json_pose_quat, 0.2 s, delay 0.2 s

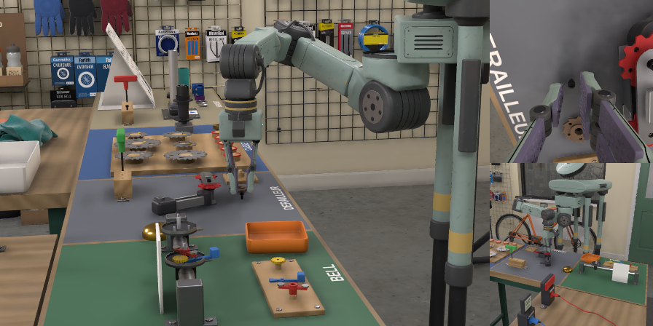R 529 101 32, 0 0 -100, 100 6 0, 18. Base. Camera 309 1680 452, 13 -96 -23, -99 -13 -1
{"arm": {"position": [0.529, 0.101, 0.032], "rotation": [0.000, -0.684, -0.730, 0.000], "gripper": 0.018}, "base": [0.000, 0.000, 0.000]}

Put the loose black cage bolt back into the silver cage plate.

{"arm": {"position": [0.529, 0.101, 0.027]}}
